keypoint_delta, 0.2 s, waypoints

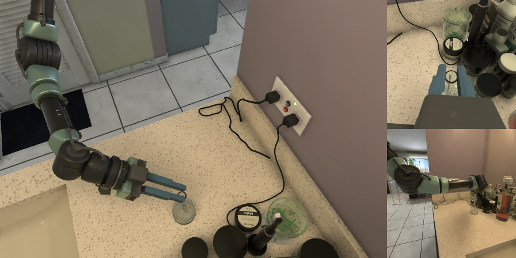R -40 606 223, 85 53 -8, -9 0 -100, 16. Camera 762, -1 83 55, 100 1 0

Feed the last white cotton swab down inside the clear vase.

R499500500499500485502500516
